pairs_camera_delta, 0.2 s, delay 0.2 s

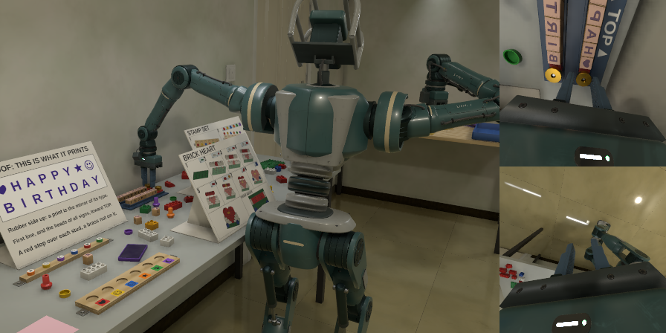R 625 -144 1644, -3 96 28, 6 28 -96, 31. L -409 68 1927, -3 96 26, -84 -17 51, 32. Base. Camera 633, 2 -96 -27

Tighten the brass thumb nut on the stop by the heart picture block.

R: position x=+0 y=+0 z=+0 | L: position x=-4 y=-1 z=+2 rotation rx=+1.5 ry=-45.3 rz=-12.5 | base forward=+0 left=+0 turn_left=+0.0
